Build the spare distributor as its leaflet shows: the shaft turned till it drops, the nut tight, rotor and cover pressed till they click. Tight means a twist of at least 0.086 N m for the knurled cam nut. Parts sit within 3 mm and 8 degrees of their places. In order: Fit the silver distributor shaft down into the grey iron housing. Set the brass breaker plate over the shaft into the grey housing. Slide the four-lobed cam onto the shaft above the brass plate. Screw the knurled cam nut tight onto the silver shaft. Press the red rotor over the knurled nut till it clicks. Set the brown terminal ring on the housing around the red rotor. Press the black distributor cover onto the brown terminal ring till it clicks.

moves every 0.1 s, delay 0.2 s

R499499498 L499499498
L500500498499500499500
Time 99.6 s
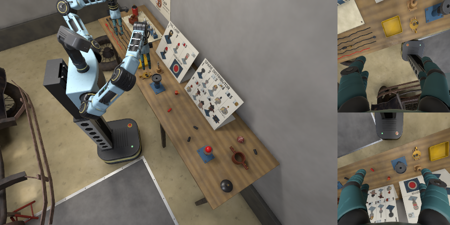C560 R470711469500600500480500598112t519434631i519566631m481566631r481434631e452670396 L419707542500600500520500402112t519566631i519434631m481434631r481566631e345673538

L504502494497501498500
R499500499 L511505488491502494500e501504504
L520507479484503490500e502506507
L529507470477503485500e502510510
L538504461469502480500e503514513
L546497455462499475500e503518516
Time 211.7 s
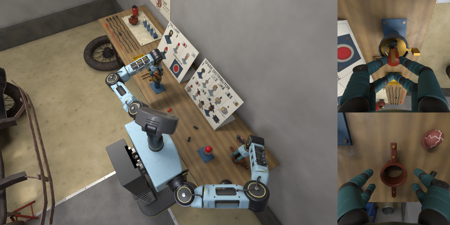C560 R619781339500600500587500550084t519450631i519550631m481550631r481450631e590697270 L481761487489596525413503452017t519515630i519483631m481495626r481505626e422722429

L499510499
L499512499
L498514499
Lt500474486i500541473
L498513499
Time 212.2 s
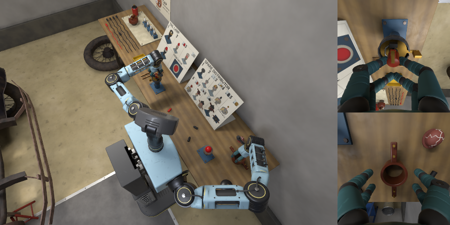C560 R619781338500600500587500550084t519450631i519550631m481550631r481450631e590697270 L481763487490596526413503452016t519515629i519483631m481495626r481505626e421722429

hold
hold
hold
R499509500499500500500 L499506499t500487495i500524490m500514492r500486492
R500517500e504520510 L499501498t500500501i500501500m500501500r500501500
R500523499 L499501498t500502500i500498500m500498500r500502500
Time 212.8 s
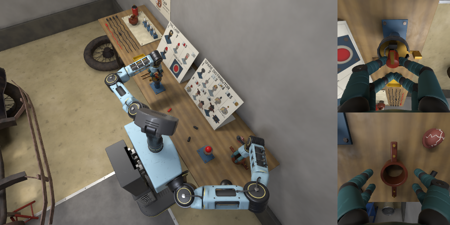C560 R619781338500600500587500550084t519450631i519550631m481550631r481450631e590698271 L481763487490596525413504452016t518514628i519482631m481495626r481505626e421722429

R500523496 L499501497t500504500i500496500m500496500r500504500
R500522494 Lt500509501i500492500m500487502r500512502
R500519494 L498498497t500511501i500492500m500485503r500515503
L499493498t500507501i500496500m500485503r500514503
R499506497 L499488498t500503501m500490503r500510503
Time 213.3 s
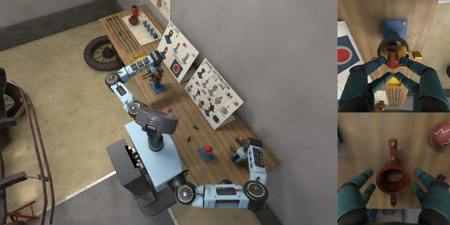C560 R620790338500600499587501550084t519450631i519550631m481550631r481450631e591703271 L481764487489596525412503452030t518522630i519475631m481487628r481513628e421722429

L499481499m500494502r500506502
L499477498m500496501r500504501
L499478498
L500482498
L499489498
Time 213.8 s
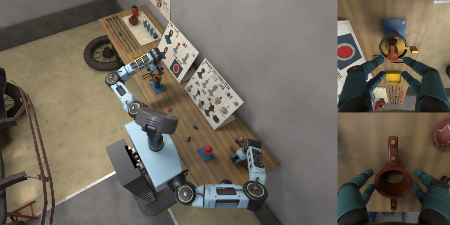C560 R620792338500600499587500550084t519450631i519550631m481550631r481450631e591705271 L481758487489596525412503452038t518527631i519473631m481475631r481525631e421721430

hold
L499499498
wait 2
Rt500512500i500488500m500488500r500512500 L505500492500503500500
L512500484500506500500
Rt500512500i500489500m500489500r500511500 L522500472500511500500e512495509
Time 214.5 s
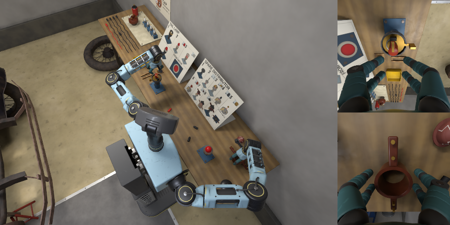C560 R620792338500600499587500550084t519450631i519550631m481550631r481450631e591705271 L481753487489596525413503452038t518527631i519473631m481473631r481527631e422720430

Rt500503500i500496500m500496500r500504500 L530500462499515500500e513495510
Rt500509499i500485498m500484498r500516498 L538500453499519500500
Rt500517497i500473495m500470495r500529495 L543500447498521500500
Rt500521496i500468492m500465492r500534492 L546501444498523500500
Ri500469493 L547501442498523500500
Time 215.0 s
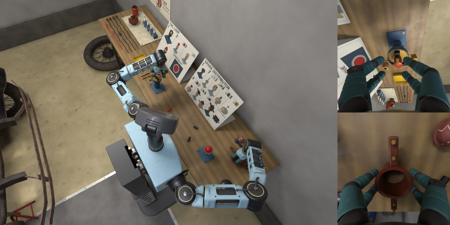C560 R620792337500600499587500550062t519461631i519540631m481542631r481459631e591705271 L489753478492596527407503464038t518527631i519473631m481473631r481527631e424721431

Rt500518497i500470494m500467493 L547501442498524500500
Rt499517497i500472494m500470494r500530494 L547501442497524500500
Rt499516498i500474495m500472495r500528495 L547500442497524500500
R499499498t499515498i500476495m500473495r500527495 L547500442497523500500e555467518
R499491498r500526495 L548501442498523500500
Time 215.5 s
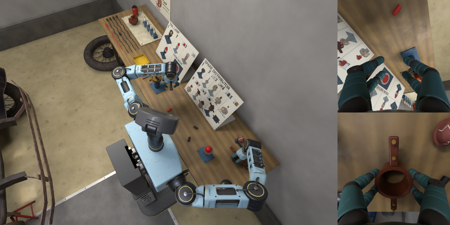C560 R620792337500600499587500550058t519463630i519537631m481540631r481461631e591705271 L512753452501596526400501500038t518527631i519473631m481473631r481527631e433713437

R499481498t500514498r500527495 L547501443498523499500
R498468498e499490505 L547503442498524499500
R498459498e498485505 L547504442498524500500
R498461498 L547505442498524500500
R499469498 L548505442498524500500
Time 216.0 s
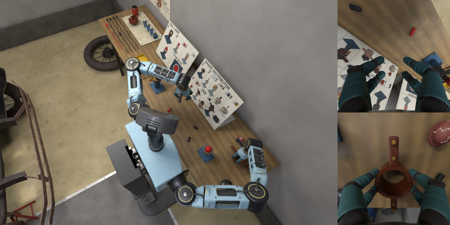C560 R620787337500600500587500550058t519463631i519537631m481540631r481460631e591702269 L533753428508597523406500534038t518527631i519473631m481473631r481527631e454701443

R499483498 L548506442498524500500
R499492499 L549506442498524500500e570491479
L548506443498524500500
L547506443498523500500
L542506448498521499500
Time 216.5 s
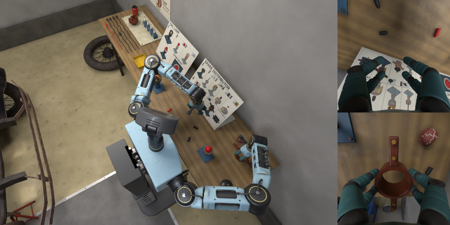C560 R620775337500600500587500550058t519463631i519537631m481540631r481460631e589697267 L554755404513598518424499564038t518527631i519473631m481473631r481527631e483693439

L537505454499519499500
L528504465499515499500e535506476
L520502475499510499500
L510502486499506499500
hold
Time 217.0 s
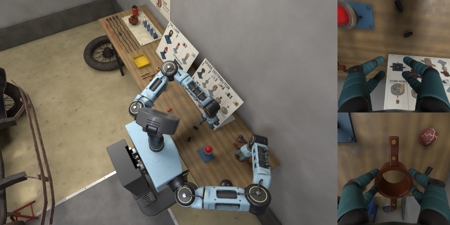C560 R620775337500600500587500550058t519463631i519537631m481540631r481460631e589697268 L572758383516598512446499584038t518527631i519473631m481473631r481527631e505693427

hold
hold
hold
hold
hold
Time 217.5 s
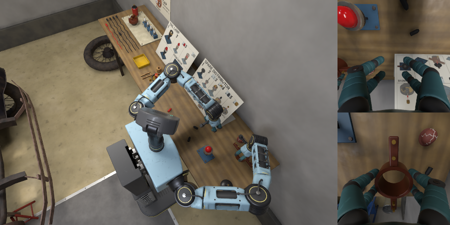C560 R620775337500600500587500550058t519463631i519537631m481540631r481460631e589697267 L575758379517598510451500587038t518527631i519473631m481473631r481527631e508693424

L498500500
L497501501
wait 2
L498500500
Rt499514498i501476496m501473495r501527495
hold
Ri501476495m501473495r501527495 B499498500
Ri501476495m501473495r501527495 B498491500
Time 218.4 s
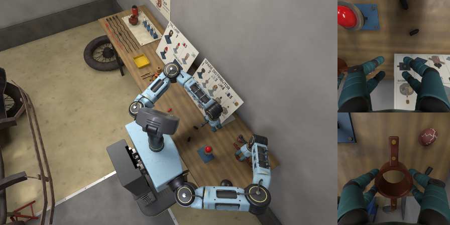C560 R620775337500600500587500550058t519463631i519537631m481540631r481460631e589697267 L575758380518598510451500587038t518527631i519473631m481473631r481527631e507693425

Rt499515498i501476495m501472495r501527495 B496482500
Ri501476495m501472495r501527495 B493471500
Ri501476495m501472495r501527495 B490462500
Ri501476495m501472495r501527495 B488454500
Ri501476495m501472495r501527495 B486448500
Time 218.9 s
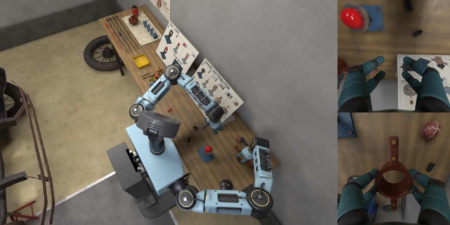C560 R621775334500600499587500550058t519463631i519537631m481540631r481461631e591697261 L576758376518598510451500587038t518527631i519473631m481473631r481527631e509693418

R498500498i501475495m501472495r501527495 B485443500
Ri501475495m501472495r501527495 B485439499
Ri501475495m501472495r501527495 B484436499
Ri501476495m501472495r501527495 B484436500
Ri501476495m501472495r501527495 B484437500
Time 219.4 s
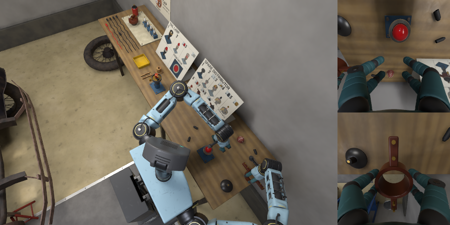C560 R630775303500600499587500550058t519463631i519537631m481540631r481461631e599697233 L584758346518598510451500587038t518527631i519473631m481473631r481527631e517693390

Ri501475495m501472495r501527495 B485440500
Ri501475495m501472495r501527495 B485445500
Ri501475495m501472495r501527495 B487451500
Ri501475495m501472495r501527495 L497501502 B489457499
Ri501475495m501472495r501527495 B492466500
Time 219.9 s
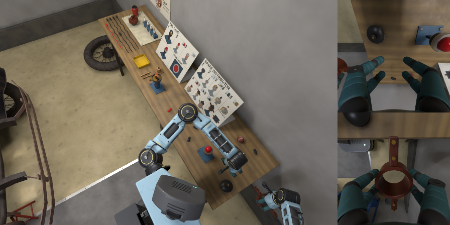C560 R639775270500600500587500550058t519463631i519537631m481540631r481461631e608697201 L594758313517598511451499587038t518527631i519473631m481473631r481527631e526693359

Ri501475495m501472495r501527495 B494475500
Ri501475495m501472495r501527495 B496485500
Ri501475495m501472495r501527495
Ri501475495m501472495r501527495
Ri501475495m501472495r501527495
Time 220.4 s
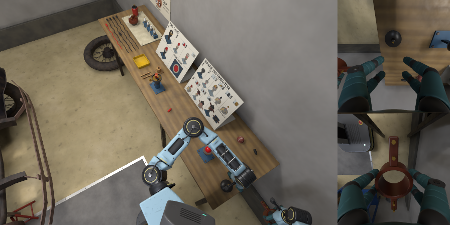C560 R644775254500600500587500550058t519463631i519537631m481540631r481461631e613697185 L599758297517598511451499587038t518527631i519473631m481473631r481527631e531693343

Ri501475495m501472495r501527495
Ri501475495m501472495r501527495
Ri501475495m501472495r501527495
Ri501475495m501472495r501527495
Ri501475495m501472495r501527495
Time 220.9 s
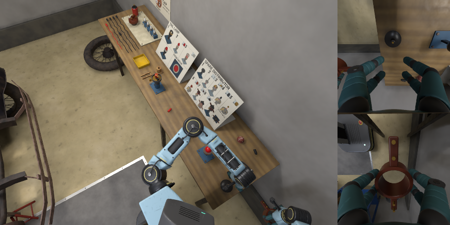C560 R643775255500600500587500550058t519463631i519537631m481540631r481461631e612697185 L598758297518598510451500587038t518527631i519473631m481473631r481527631e531693342

Ri501475495m501472495r501527495
Ri501475495m501472495r501527495
Ri502475495m501472495r501527495
Ri502475495m502472495r502527495
Ri502475495m502472495r502527495 L498501500
Ri502475495m502472495r502527495 L498502500500504500500
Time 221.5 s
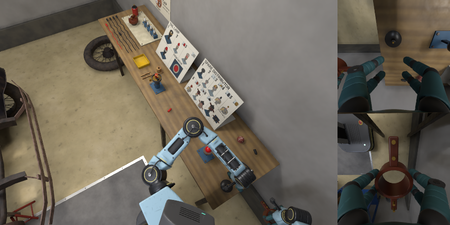C560 R644775254500600500587500550058t519463631i519537631m481540631r481461631e612697185 L598758297518598510451500587038t518527631i519473631m481473631r481527631e531693342

Ri502475495m502472495r502527495 L497504499500510500500
Ri502475495m502472495r502527495 L497507498500519500500
Ri502475495m502472494r502527495 L497510497500528500500
Ri502475495m502472494r502527495 L498511497500539499500
Ri502476495m502472495r502527495 L498511496499547499500e497517508
Ri502476495m502472495r502527495 L498510495499553499500e497516507
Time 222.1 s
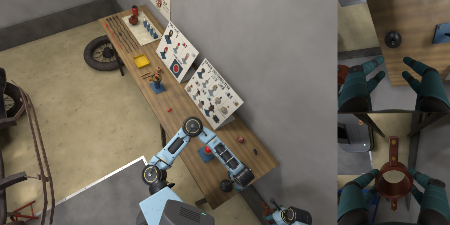C560 R644775254500600500587500550058t519463631i519537631m481540631r481461631e612697185 L598760296519598507468499595038t518527631i519473631m481473631r481527631e530695344

Ri502476495m502472495r502527495 L498512495500556500500
Ri502475495m502472494r502527495 L498517495500555500500
Ri502475495m502472494r502527495 L498525495500551500500
R498500499i502475495m502472495r502527495 L499531496499540499500
Ri502476495m502472495r502527495 L499535495499529499500e511523495
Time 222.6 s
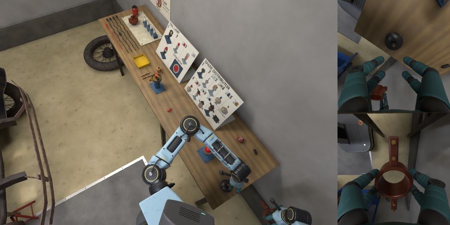C560 R643775254500600500587500550058t519463631i519537631m481540631r481461631e612697185 L598765294518598491543500590038t518527631i519473631m481473631r481527631e528701347

Ri502476495m502472495r502527495 L500532496500517499500
Ri502475495m502472494r502527495 L499527496
Ri502475495m502472494r502527495 L499517497
Ri502475495m502472495r502527495 L499509498
Ri502476495m502472495r502527495
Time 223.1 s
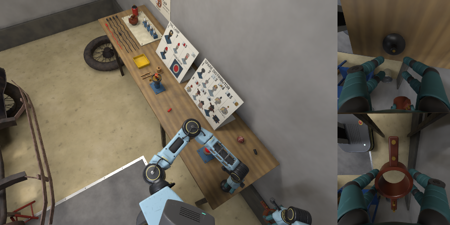C560 R644775255500600500587500550058t519463631i519537631m481540631r481461631e613697185 L599778293513598484576500565038t518527631i519473631m481473631r481527631e530709347

Ri502476495m502472494r502527495
Ri502475495m502472494r502527495
Ri502475495m502472494r502527495
Ri502476495m502472495r502527495 L497505501
Ri502476495m502472495r502527495 L497513502
Ri502476495m502472494r502527495 L497520502
Ri502475495m502472494r502527495 L499524500
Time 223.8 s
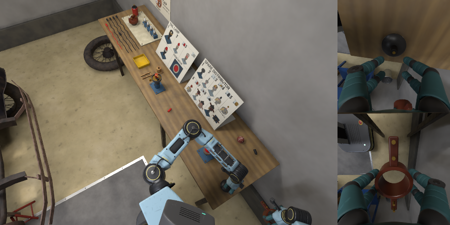C560 R643775254500600500587500550058t519463631i519537631m481540631r481461631e613697185 L599781292514598484576500565038t518527631i519473631m481473631r481527631e530710347

Ri502475495m502472494r502527495 L499523499500500500500
Ri502476495m502472494r502527495 L499521498
Ri502476495m502472494r502527495 L499514498
Ri502476495m502472494r502527495
Ri502476495m502472494r502527495
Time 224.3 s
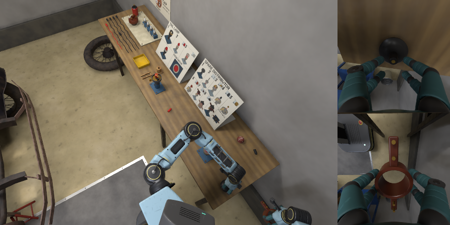C560 R643775254500600500587500550058t519463631i519537631m481540631r481461631e613697185 L599789293513598484576500564038t518527631i519473631m481473631r481527631e531715346

Ri502476495m502472494r502527495
Ri502476495m502472494r502527495
Ri502476495m502472494r502527495 Lt500498500i500502500m500502500r500498500
Ri502476495m502472494r502527495 Lt500495500i500505500m500505500r500495500
Ri502476495m502472494r502527495
Ri502476495m502472494r502527495 Lt500495500i500505500m500505500r500496500
Ri502476495m502472494r502527495 Lt500495500i500505500m500505500r500496500
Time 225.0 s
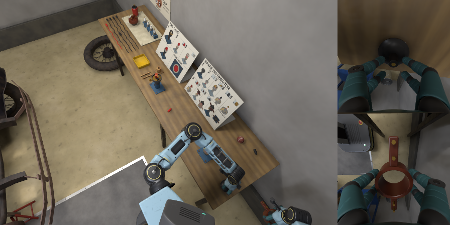C560 R643775254500600500587500550058t519463631i519537631m481540631r481461631e613697185 L599792292513598484576500564032t518524631i519475631m481476631r481524631e531716346

Ri502476495m502472494r502527495 Lt500495500i500505500m500505500r500496500
Ri502476495m502472494r502527495 Lt500496500i500505500m500505500r500496500
Ri502476495m502472494r502527495 Lt500496500i500505500m500504500r500496500
Ri502476495m502472494r502527495 Lt500496500i500505500m500505500r500496500
Ri502476495m502472494r502527495 Lt501500500i500499500m500504500r500496500
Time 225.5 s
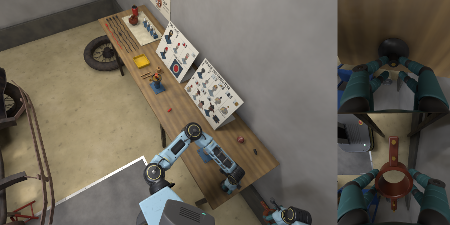C560 R643775254500600500587500550058t519463631i519537631m481540631r481461631e613697185 L599792292514598484576500565019t518517631i519482631m481483631r481518631e531716346

Ri502476495m502472494r502527495 Li500499500m500504500r500496500
Ri502476495m502472494r502527495 Lm500504500r500496500
Ri502476495m502472494r502527495 Lr500496500
Ri502476495m502472494r502527495 Lt500497499i500505498m500503499r500497499
Ri502476495m502472494r502527495 Lt500486495i500522491m500518491r500482491
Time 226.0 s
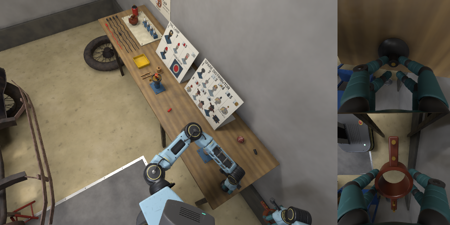C560 R643775254500600500587500550058t519463631i519537631m481540631r481461631e613697185 L599792292513598484576500564019t519517631i519482631m481489631r481513631e531716346

Ri502476495m502472494r502527495 Lt500476488i500535480m500531479r500469480
Ri502476495m502472494r502527495 Lt500472484i500540473m500533474r500467475
Ri502476495m502472494r502527495 Lm500531476r500469477
Ri502476495m502472494r502527495 Lt499474485
Ri502476495m502472494r502527495 Lt499474486i500540473
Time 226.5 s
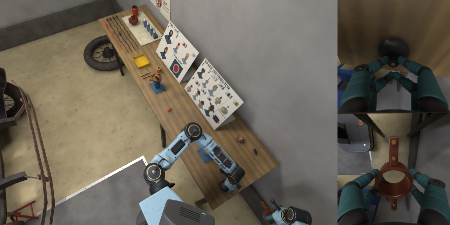C560 R643775254500600500587500550058t519463631i519537631m481540631r481461631e613697185 L599792292514598484576500564013t519514630i519485631m481496628r481505628e531716346

Ri502476495m502472494r502527495
Ri502476495m502472494r502527495
Ri502476495m502472494r502527495
Ri502476495m502472494r502527495
Ri502476495m502472494r502527495
Ri502476495m502472494r502527495
Ri502476495m502472494r502527495
R496498501500495500500i502476495m502472494r502527495 L498495499
R493495503500489500500i502476495m502472494r502527495 L498486500
